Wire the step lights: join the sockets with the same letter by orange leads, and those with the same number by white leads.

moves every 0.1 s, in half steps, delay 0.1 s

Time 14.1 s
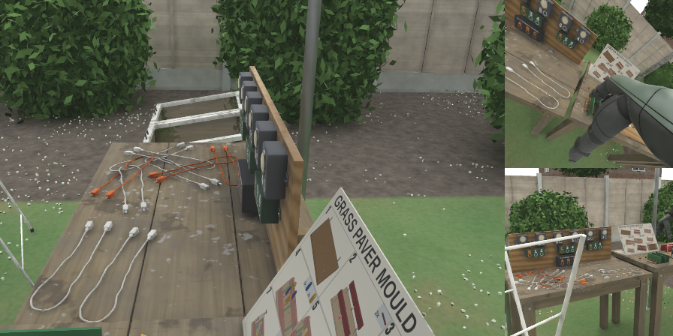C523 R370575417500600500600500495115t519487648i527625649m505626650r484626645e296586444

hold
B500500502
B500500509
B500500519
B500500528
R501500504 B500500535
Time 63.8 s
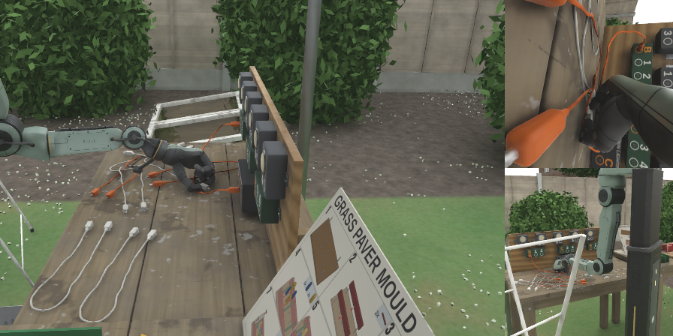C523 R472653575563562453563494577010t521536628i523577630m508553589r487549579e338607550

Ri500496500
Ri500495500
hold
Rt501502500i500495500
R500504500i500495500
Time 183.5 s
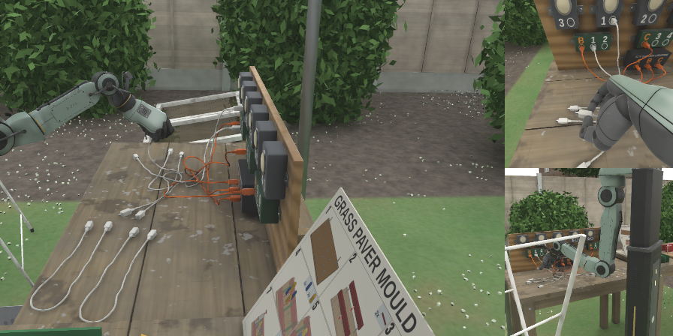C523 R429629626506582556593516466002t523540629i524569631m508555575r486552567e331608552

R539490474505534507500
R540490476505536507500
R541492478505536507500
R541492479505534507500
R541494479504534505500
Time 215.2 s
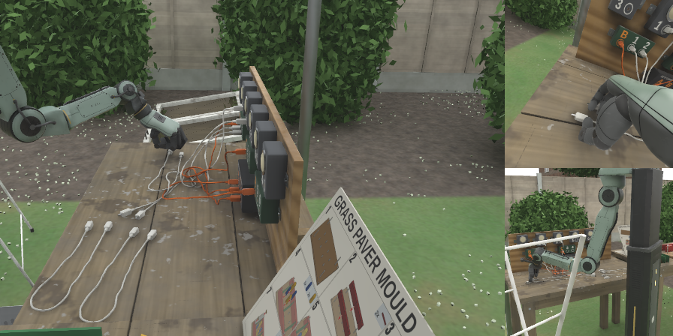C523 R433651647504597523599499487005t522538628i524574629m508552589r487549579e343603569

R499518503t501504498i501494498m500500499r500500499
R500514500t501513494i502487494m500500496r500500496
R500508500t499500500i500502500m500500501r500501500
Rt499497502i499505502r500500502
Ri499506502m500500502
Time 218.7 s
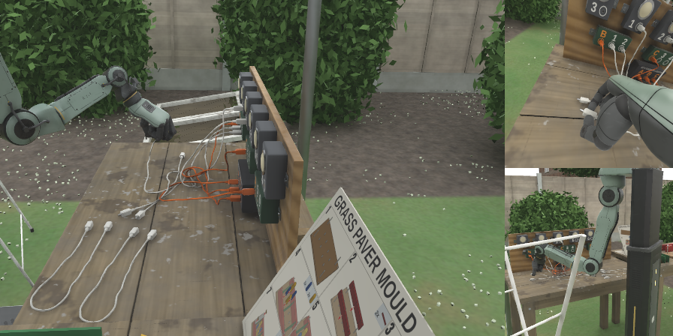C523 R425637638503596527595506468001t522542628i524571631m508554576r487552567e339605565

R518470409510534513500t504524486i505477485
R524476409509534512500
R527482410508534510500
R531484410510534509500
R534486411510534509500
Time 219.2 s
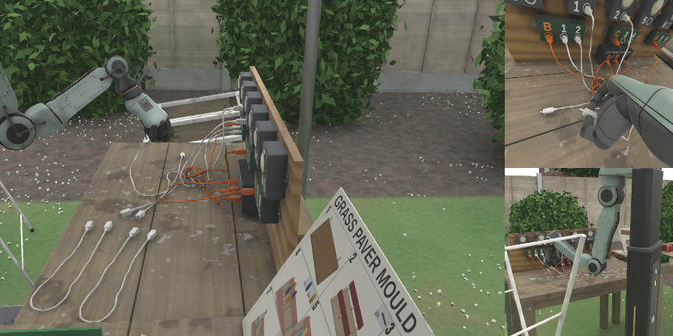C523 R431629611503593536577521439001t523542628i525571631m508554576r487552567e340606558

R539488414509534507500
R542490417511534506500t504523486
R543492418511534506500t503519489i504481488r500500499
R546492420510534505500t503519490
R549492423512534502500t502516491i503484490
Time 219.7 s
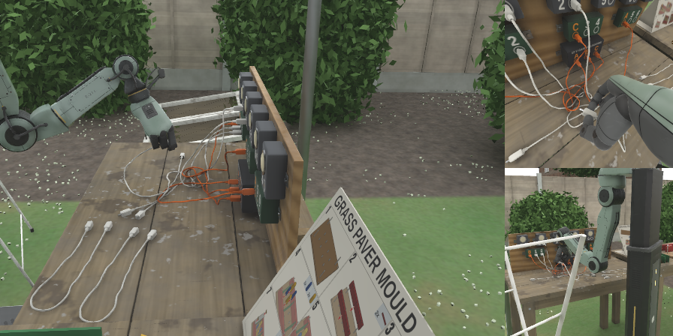C523 R441626590509589544554533423001t523542628i524571631m508554576r487552567e345605555

R552494426512534502500t502512494i503488493m500501499
R556494429512534502500t502514493i503486492
R560496433512534502500t502516492i503484491
R565496436512534502500t503519490i503482489m500499501r500500501
R568496443511534500500t503521488i504480487
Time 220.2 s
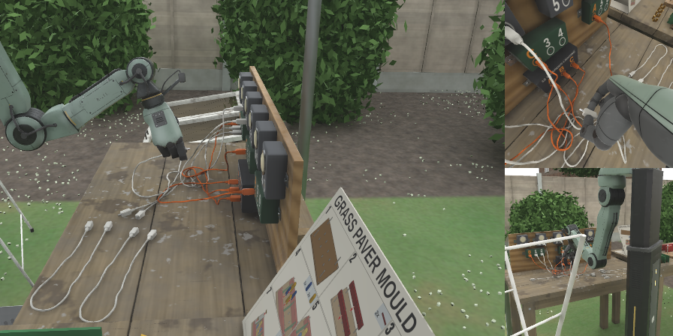C523 R458624568523583551524546414002t523542628i524571631m508555575r487552567e359601551

R573496450513534499500t504523486i505477485
R576498459513534499500t504524486
R580498468510532498500t504525485i505476484
R580498479509528496500
R567500491506518498500
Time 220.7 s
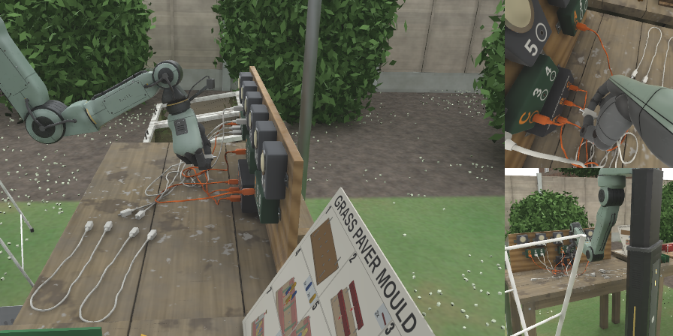C523 R480623556539577550497556417001t523542628i524571631m508554576r487552567e376593549

R551500499
R530498501499502498500
hold
Rt504523487i505478486
Rt503519490i504481489m500501498r500500498
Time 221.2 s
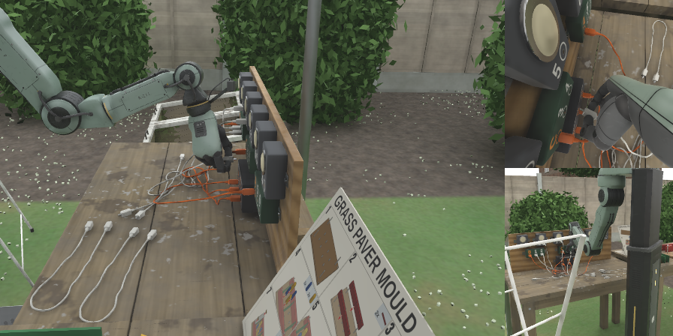C523 R490623555543576549493557418001t523542628i524571631m508554576r487552567e381590549

R501500502t502515493i503485492r500501498
Rt502512495i503488494
hold
Ri502488493m500500501r500499501
hold
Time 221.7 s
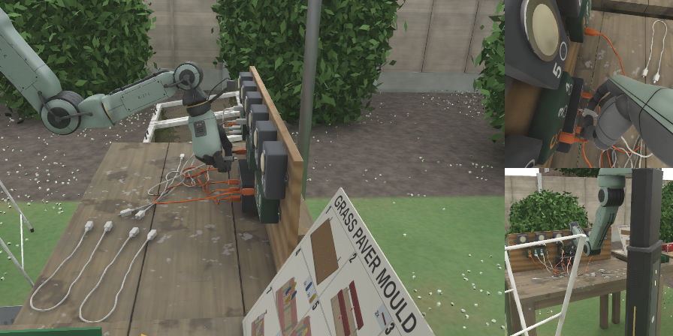C523 R490623555543576549493557418001t523542629i526571631m508555574r487553566e381590549

hold
hold
hold
R512496502498488512500
R526494505498476522500
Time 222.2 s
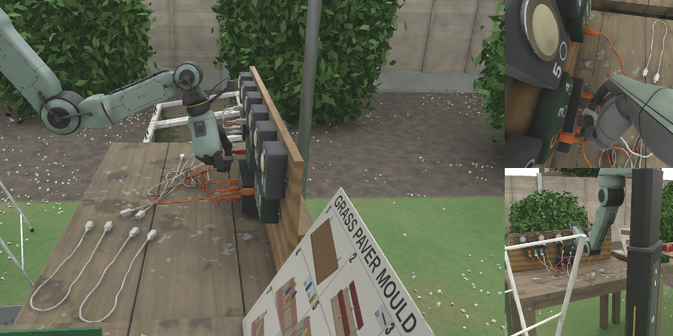C523 R490623555543576549493557418002t523542629i524571631m508555575r487552567e381590549

R534494504499472524500t502513493i502486492m500499501
R529496502498474522500
R518496502497484514500t502516492i503484491
R510496503t503518490i504482489
R505498502t503518491
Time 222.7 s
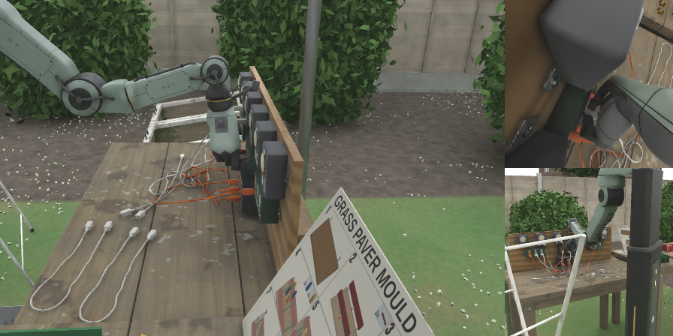C523 R496622557516582554500555416001t523542629i524571631m508554576r487552567e398575549

R507500502t502514493i503486492m500501499r500501499
R509500501t502512494i503488493
R509498501r499500500
Rt503514493i502485491r500499501
Rt504516492i502483490m500499501
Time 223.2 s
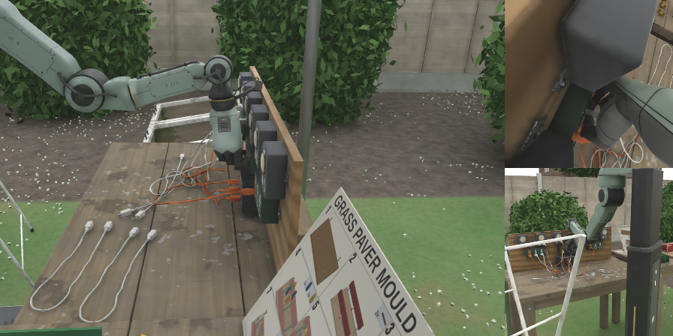C523 R497622557516583554500555416001t522542628i526571631m508555575r486552566e399574549

Rt505519490i504481488
R504500500t505522488i505479486
Rt505524486i505477484
Rt506525485i506476483
R505502502
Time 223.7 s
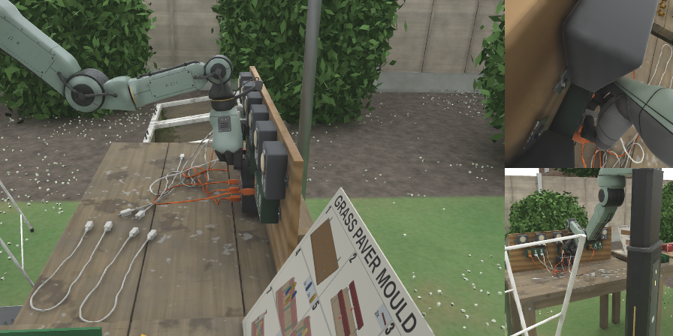C523 R497622557517582554500555416001t521542628i524571631m508554576r486552567e399574549

R507502502
R507500502
R510500503
hold
R512500502
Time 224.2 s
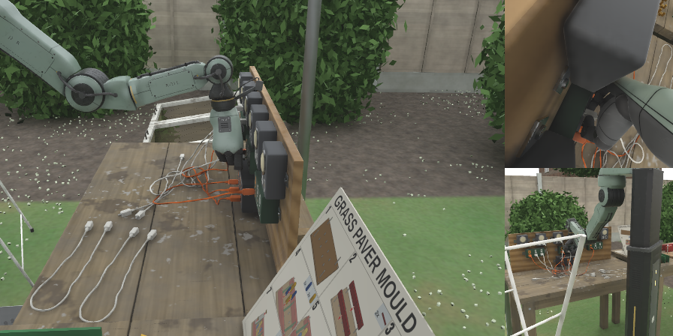C523 R497622557517582554500555416001t521542628i524571631m508554576r486552567e399574549

hold
hold
hold
hold
R508498503
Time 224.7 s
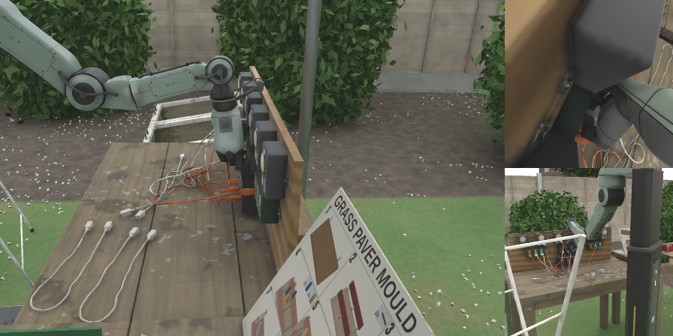C523 R498622557517582554500555416001t521542628i524571631m508554576r486552567e400573549

hold
R509498505
R510498505
R512498504
hold
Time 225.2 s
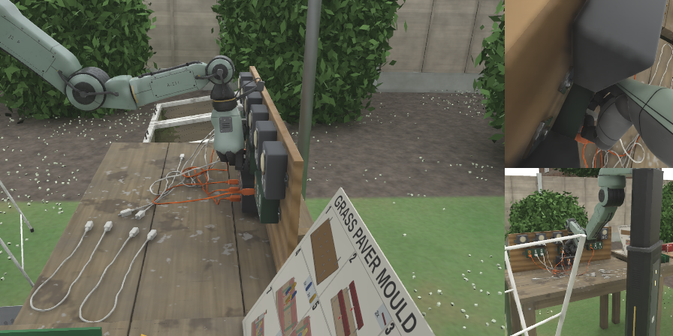C523 R498623557517583554500555416001t521542628i524571631m508554576r486552567e400573549

hold
R512498504
R515498505
R515496505
R514496503
R514496503
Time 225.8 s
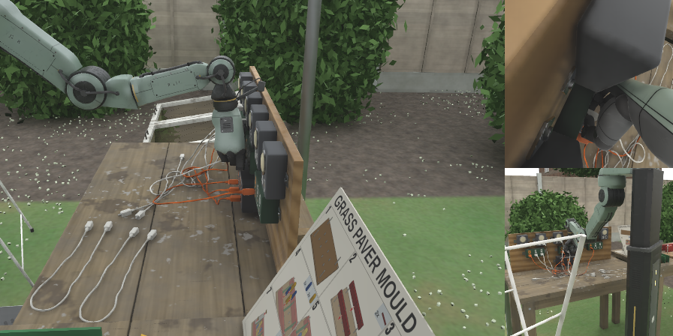C523 R498623557516583554500555416001t521542628i524571631m508554576r486552567e400573549

R517496504
hold
Rt505525485
hold
hold
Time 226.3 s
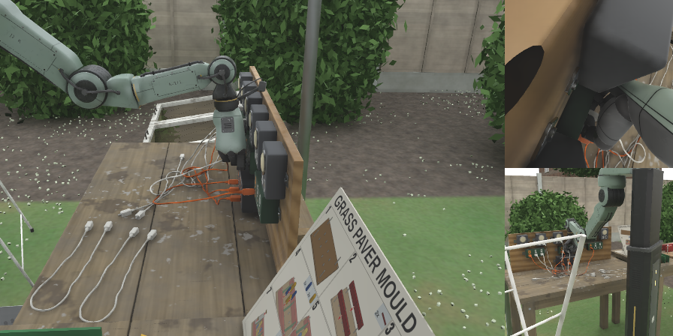C523 R499623558516583554500555416001t520543628i524571631m508554576r486552567e401572549

hold
R513496501
hold
R513496501
R515494500
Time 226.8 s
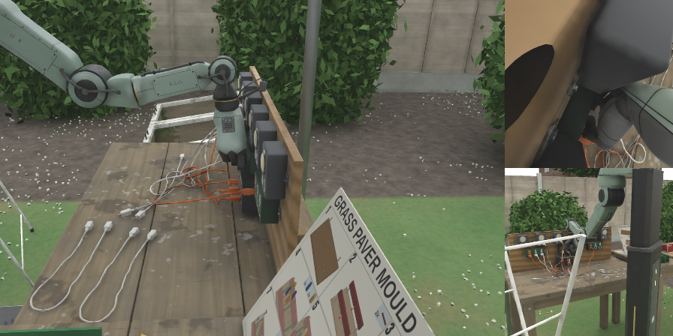C523 R500623558516582554500555416000t518543628i524571631m508554576r486552567e401572549

hold
R514492503
R513494506t509523486i505476485
hold
hold
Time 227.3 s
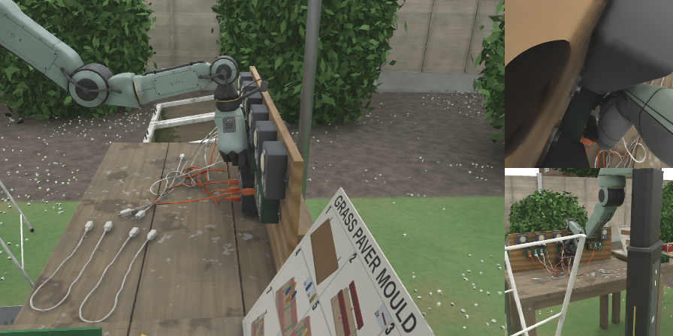C523 R500623558516582554499555416000t517544627i524570630m508554576r486552567e402571549

R514494503
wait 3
R515494505
R517494504
R519494505
R521494505
hold
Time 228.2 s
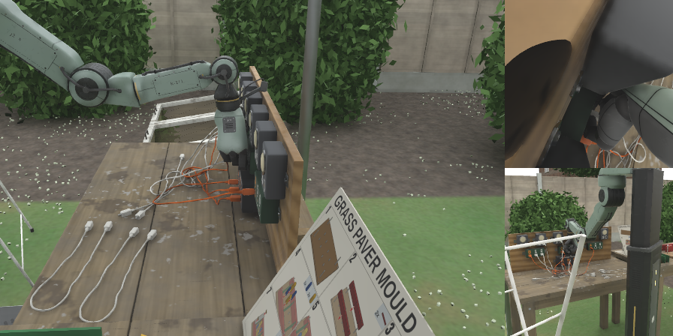C523 R500623558516583554499555416000t516544627i525570630m508554576r486552567e402570549

R521494505
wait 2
R522492506
R524492506
R524492508
R526492507
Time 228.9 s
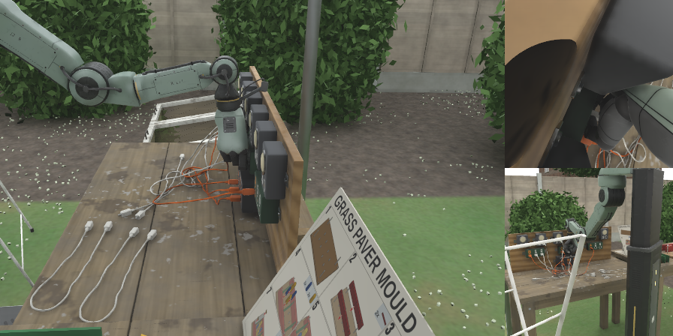C523 R500623558516583554499555416000t516544627i524570630m508554576r486552567e402570549

R528492506
R529492508
hold
hold
R522492506
R513492506
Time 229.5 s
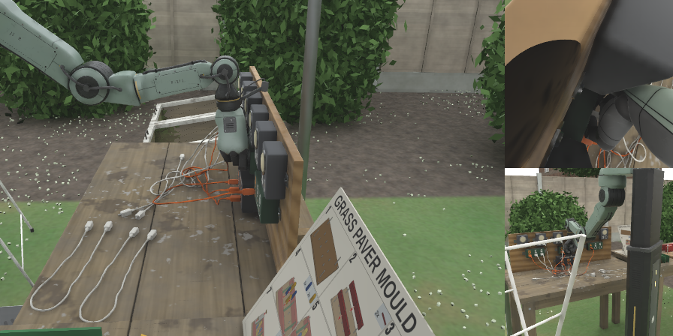C523 R500623558517583554499555416000t515544627i524570630m508554576r486552567e403570549

R509492505
R504492505
R501492504
R501492504
hold
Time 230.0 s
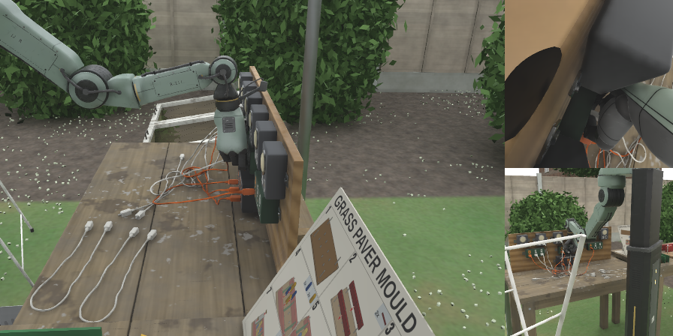C523 R500623558517582554499555416000t517544628i525570631m508554576r486552567e401572549

hold
R501496502t504512494i502487493
R500500500t499500500i500499500
Rt500499500i500501500
R497500499
R485504495t501500500
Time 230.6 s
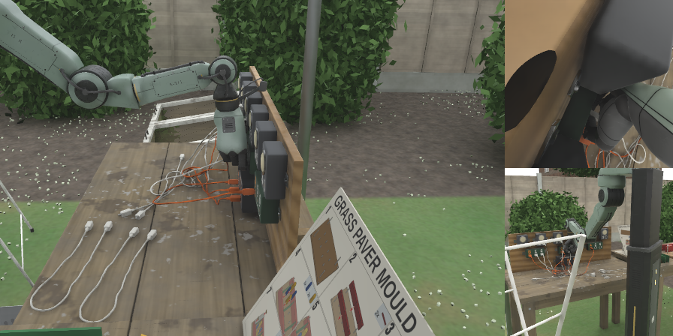C523 R500622557517582554500555416001t517542628i524572631m508554576r486552567e401572549

R469506493t500499499i500500499
R461504494t500496499i500504499m500500501r500500501
R464502495t502494500i499507500m500499506r500498506
R477500496t504494500i499505500m500500507r500497508
Rt504497501m500500507r500497508
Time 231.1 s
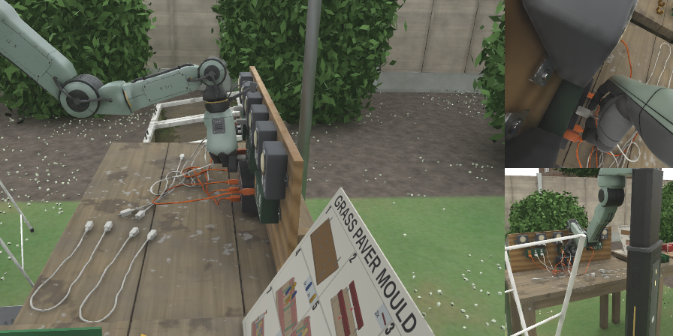C523 R492623556517582554500555416009t519537628i524577630m508553579r487550570e394580548

Rm500500507r500499506
Rt501501501i500499500m500499506r500500505
Rm499499505
R501498502t500504500i500495500
R501498504t500504500m500500501
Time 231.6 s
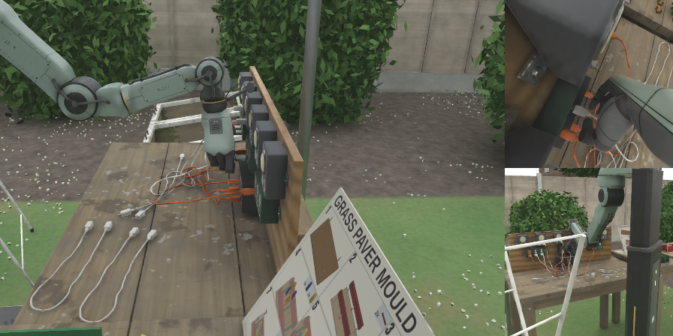C523 R492623556517582554500555416010t522536629i524577630m508552589r487548579e394579548

Ri500495500
R501498502t500502500i500495500
Rt500502500i500495500
Ri500495500
Rt500503500i500495500
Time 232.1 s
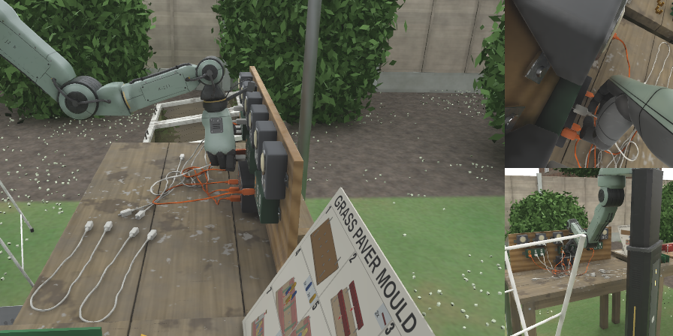C523 R492623557517582554500555416002t522540629i524570631m508552589r487549579e394579548

Rt500504500i500499500
Rt500504500i500501500
Rt501504497i501495497
Rt502513492i503485491m500500497r500500497
Rt503516490i504481489m500499496r500500496
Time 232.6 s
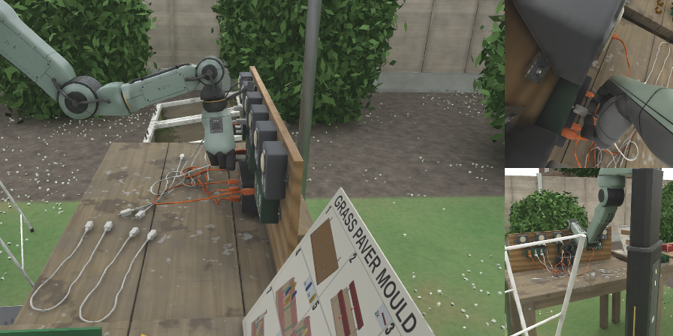C523 R492623557517582554500555416000t522543629i525568631m508552589r487549579e394579548

Rt502515492i503484491
Rt502516491i502484490m500500496r500500497
R504496500t503519490i504482489m500500496r500500497
R505496502t504521488i505480487m500500496r500500497
R507496502t504523486i505478485m500500496r500501497
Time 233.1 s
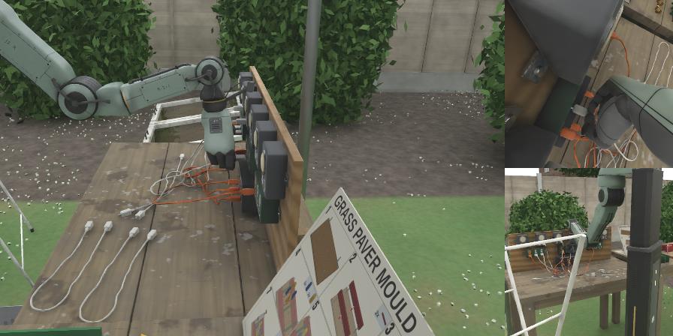C523 R492623556517582554500555416000t522546627i525564629m508552583r487549574e394579548

R510498503m500500496r500501497
Rm500500496r500501497
R512496502m500501497r500501497
hold
hold
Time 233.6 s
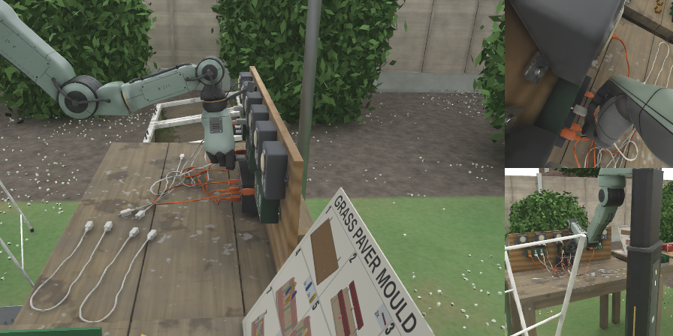C523 R492623556516583554500555416000t521546627i525564630m508552577r487550570e395579548

R512496504i505477484m500502499r500502498
R514496503
R516496502
R519496503
hold
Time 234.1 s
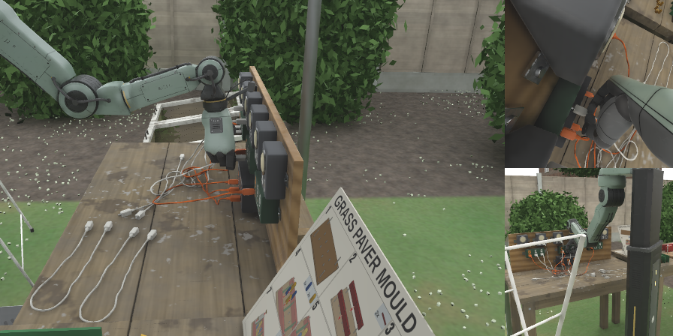C523 R492623556516583554499555416000t521547628i525564630m508554576r486552567e395579548

R520494503
hold
hold
R521494505
R521492505
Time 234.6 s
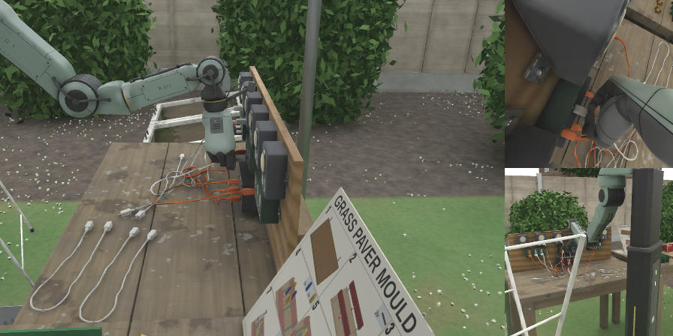C523 R492623556516583554499555416000t521547628i525564630m508554576r486552567e395578548

R519494505
R519496503
R519496505
R521496505
hold
hold
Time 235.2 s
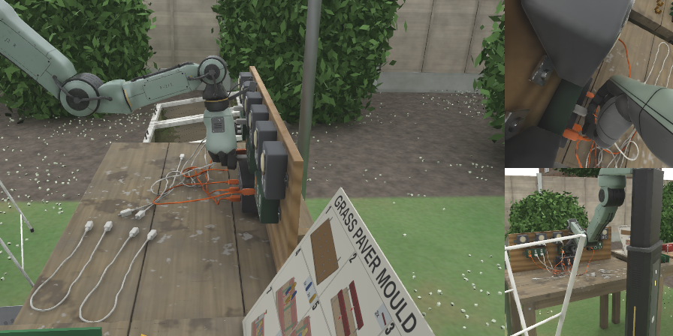C523 R493623557516583554499555416000t521547628i525564630m508554576r486552567e396577549

R514496503
R508496503
R501496502
R494496502
hold
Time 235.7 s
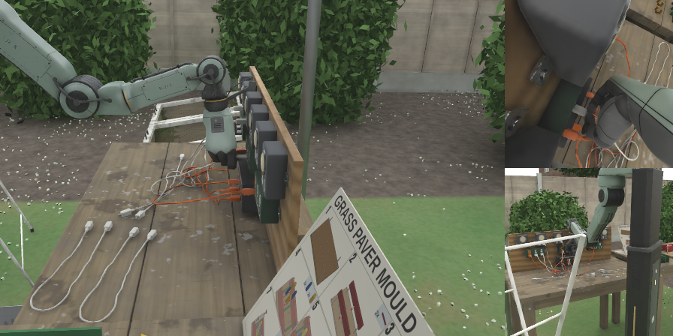C523 R493622557517582554500555416000t522547628i525564630m508554576r486552567e395579549

hold
R498498501500500500500
hold
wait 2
Rt505523485i505477484
Rt504518489i504483488m500499502r500499502
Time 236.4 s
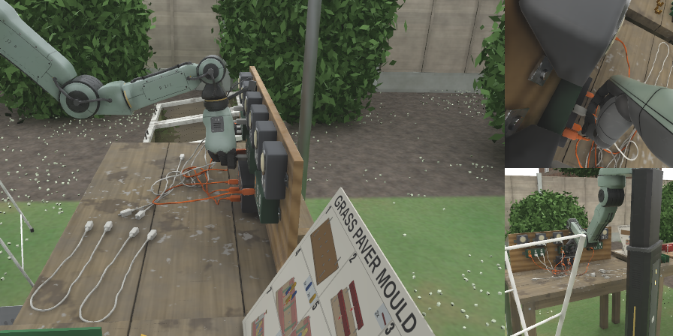C523 R492622557517582554500555416000t522546628i525564630m508554576r486552567e395578549

Rt502503497i501499496m500498508r500498506
Rt501489501i498513500r500497510
Rt501485502i498516500m500499510r500499508
Rt500484503i497517501m499500507r500499506
Rt500493501i499507501r500499504
Rt500499499
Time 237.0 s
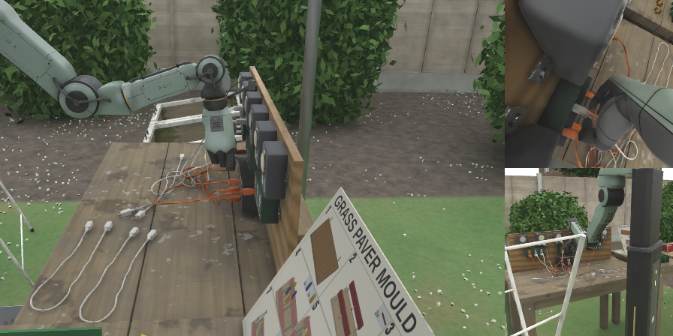C523 R492622557517582554500555416013t523533629i523579630m508552587r487550577e395579549

Ri500498500m500500501
R490498497
R476494494i500499500
R461490489500498500500
R451486485497494499500
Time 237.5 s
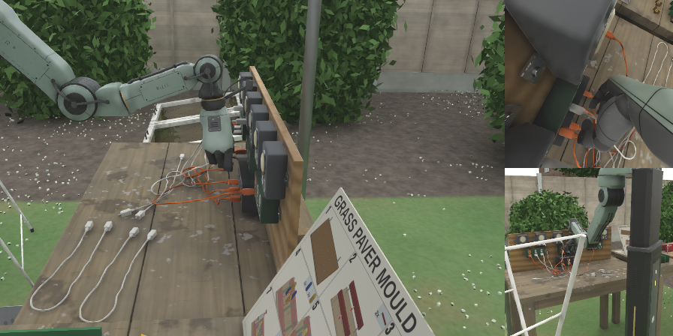C523 R490621556517582554500555416015t522532628i523580630m508552590r487548580e393580548

R438482484494482496500
R425478484491472493500
R419480496488468492500
R418482509488466492500
R423488528489466489500
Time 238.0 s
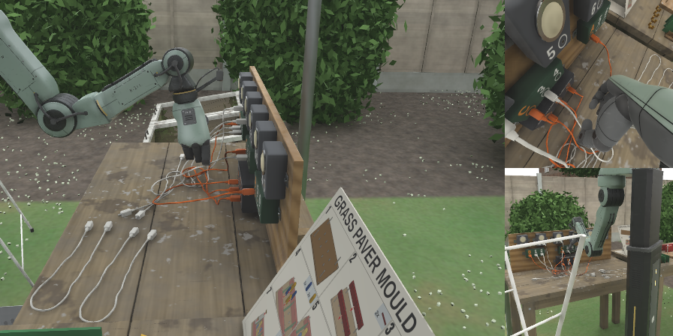C523 R472616552512585551518548414015t523532628i523580631m508552590r487548580e378592547

R432494546491466488500
R443500561491466488500
R455504571493466488500
R466510576493466488500
R473512578495466487500
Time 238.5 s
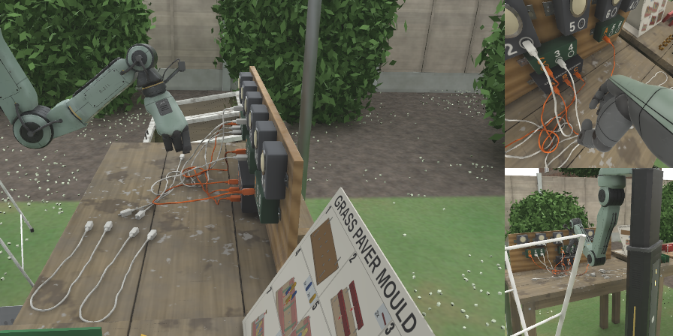C523 R454615565507589545550536421015t523532628i523580631m508552590r487548580e360601551

R478514580497468486500
R482516580499468486500
R485522581499466486500
R489524580500466485500
R492524578502468484500
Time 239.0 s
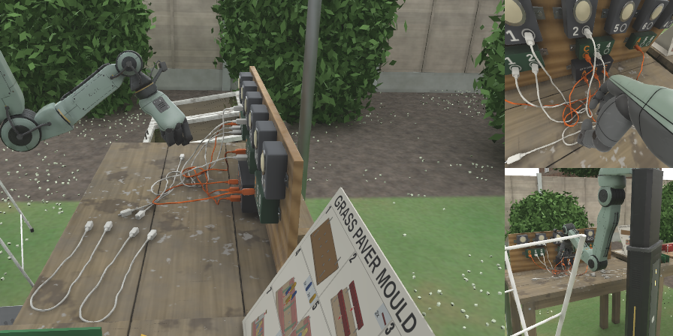C523 R448620590505590543579523443015t523532628i523580631m508552590r487548580e346605554

R493526576503468486500
R495530575503466486500
R497534574505466485500
R498538572507468484500
R501542568507468484500
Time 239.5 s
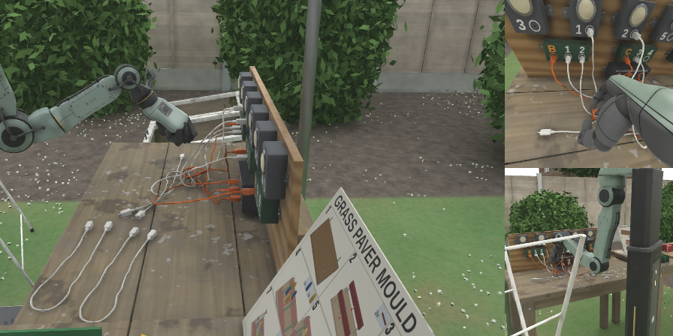C523 R446627609503589545594513468015t523532628i523580631m508552590r487548580e342606555

R501550562507470486500
R502556553508474488500
R501552536506484493500
R500546517503494497500
R502528506
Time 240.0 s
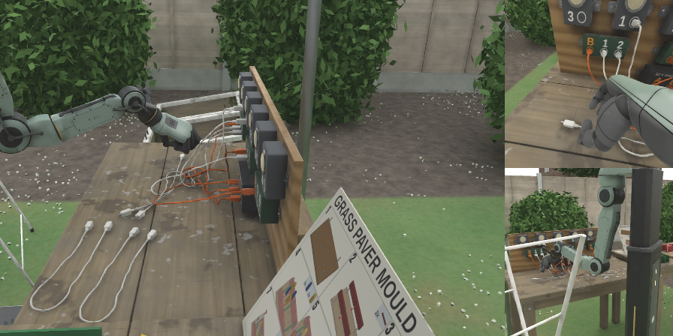C523 R446642625500587550600503494015t523532628i523580631m508552590r487548580e340606555

hold
hold
R500500500
hold
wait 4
R497514520500504496500t499502500i500498500
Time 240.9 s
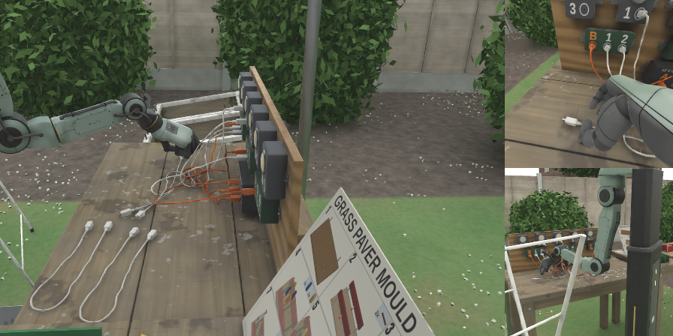C523 R446644626501586551600503494015t523532628i523580631m508552590r487548580e340606555

R494528539501510491500t500504499i501495498m500500499r500500499
R493534542500510489500t500501500i500499500m500501500r500501500
R495534532501508491500t500502499i500497499r500500499
R498530518t501508497i501492497m500500497r500500497
R498524507501502497500t500499500i500499500m500500501r500499500
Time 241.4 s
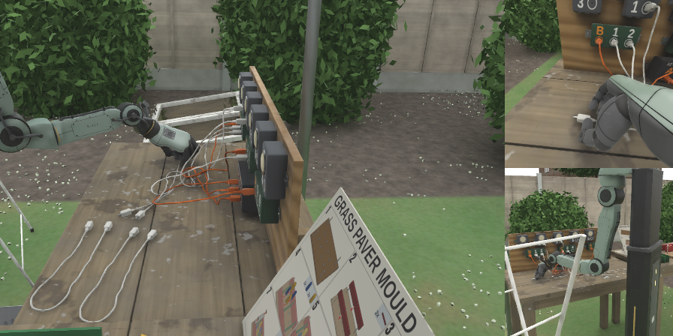C523 R446653634511586550599496487008t522536627i524576629m508553589r487549579e339606556

R499516503t500498501i500503501m500500501r500500501
R500512500i499505502
R500506500
Rt500499501
Rt499499502
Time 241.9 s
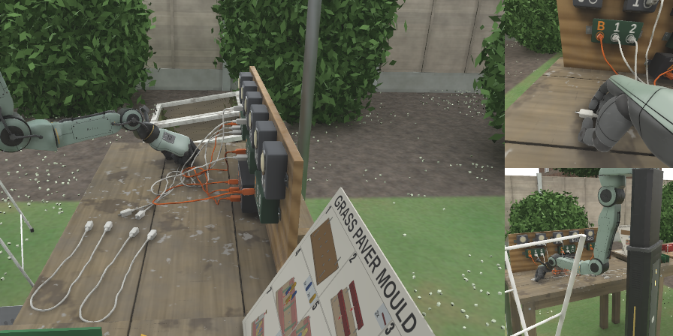C523 R446655635512585551599495486010t523536627i523578630m508553590r487549579e338606557

hold
Rt499500501i500499500
R500506500t499503501i500496501
Rt499504500
Ri501495500
